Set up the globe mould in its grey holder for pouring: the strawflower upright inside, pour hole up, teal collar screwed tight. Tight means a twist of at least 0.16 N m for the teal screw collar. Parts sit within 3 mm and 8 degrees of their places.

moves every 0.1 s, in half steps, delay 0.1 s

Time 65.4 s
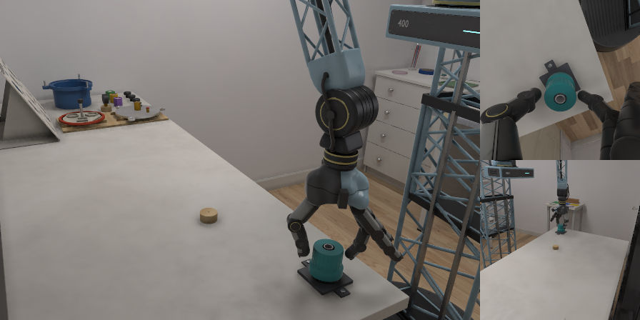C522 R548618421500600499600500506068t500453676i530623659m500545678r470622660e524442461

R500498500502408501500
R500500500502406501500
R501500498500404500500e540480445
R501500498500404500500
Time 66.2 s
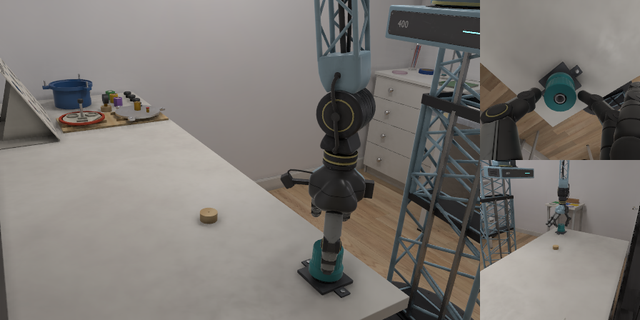C522 R548618421500600500510500599068t500453676i530623659m500545678r470622660e542433437

R502500501500382500500
R499500502502382501500
R501500498501382503500
R501500498500384500500
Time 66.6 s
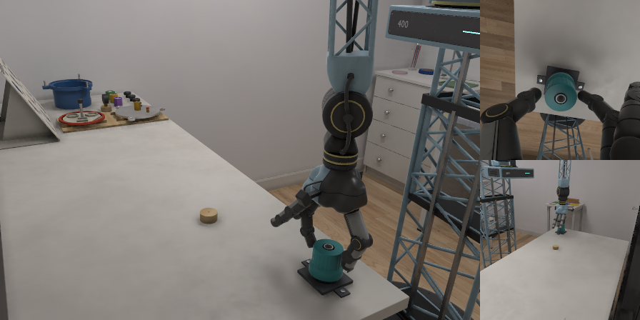C522 R548618421501600500432500573068t500453676i530623659m500545678r470622660e550432430

R499500502500390500500
R499500502500400500500
R502500501500428500500
R500500500500466500500
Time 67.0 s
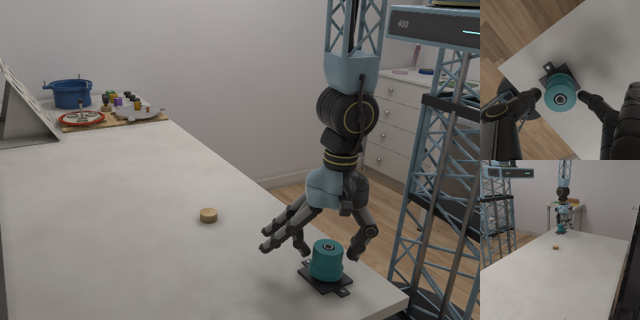C522 R548618421500600500400500494068t500453676i530623659m500545678r470622660e552432427

hold
hold
Ri500502498r500503497
R502500501500504500500t500504500m500496500
